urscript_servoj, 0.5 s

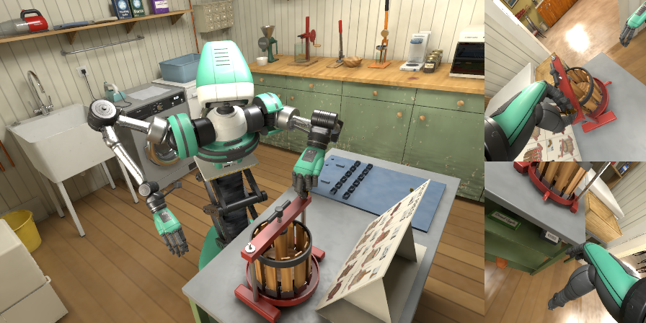R joints 32 126 -52 141 -129 12 -129, 366 -345 34, 1 -1 -100, 97 26 0, 96, tips 15 -12 123, 21 105 125, 4 106 125, -12 107 122, -28 104 102. L joints 99 27 -55 79 86 -85 -13, 601 44 264, 0 1 -100, -47 88 1, 8, tips 17 -32 124, 24 -54 126, 7 -56 124, -10 -43 56, -22 -41 51. Torso joints 156. Base. Camera 1212 -365 808, -81 30 -50, 40 91 -10
servoj([0.5569, 2.2074, -0.9113, 2.4664, -2.2539, 0.2105, -2.2543]) # right
rq_move(0) # right
set_thumb([0.015, -0.012, 0.123]) # right
set_index([0.021, 0.105, 0.125]) # right
set_middle([0.004, 0.106, 0.125]) # right
set_ring([-0.012, 0.107, 0.122]) # right
set_little([-0.028, 0.104, 0.102]) # right
servoj([1.7269, 0.4636, -0.9624, 1.3708, 1.5000, -1.4889, -0.2229]) # left
rq_move(233) # left
set_thumb([0.017, -0.032, 0.124]) # left
set_index([0.024, -0.054, 0.126]) # left
set_middle([0.007, -0.056, 0.124]) # left
set_ring([-0.010, -0.043, 0.056]) # left
set_little([-0.022, -0.041, 0.051]) # left
set_torso([0.156])
set_base([0.000, 0.000, 0.0000])

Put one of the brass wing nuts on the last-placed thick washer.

servoj([0.5510, 2.2067, -0.9043, 2.4641, -2.2489, 0.2109, -2.2553]) # right
set_ring([-0.013, 0.107, 0.122]) # right
servoj([1.7425, 0.4469, -0.9607, 1.3358, 1.5041, -1.5055, -0.2362]) # left
rq_move(255) # left
set_thumb([0.014, -0.049, 0.118]) # left
set_index([0.022, -0.046, 0.123]) # left
set_middle([0.007, -0.053, 0.123]) # left
set_ring([-0.011, -0.042, 0.056]) # left
